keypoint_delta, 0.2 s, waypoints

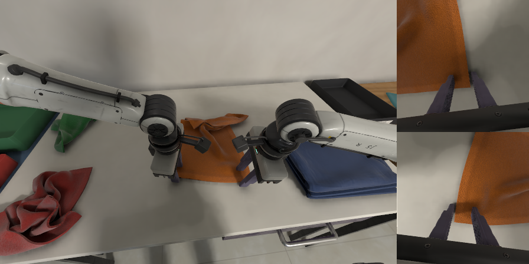R 134 445 234, -15 98 11, -3 -12 99, 40. L -67 447 249, 2 99 12, -13 12 -98, 40. Base. Head -6 47. Camera 1283, 0 73 68, 100 0 0

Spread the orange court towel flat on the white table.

R500502500 L500502500500500500500500500 B500500500
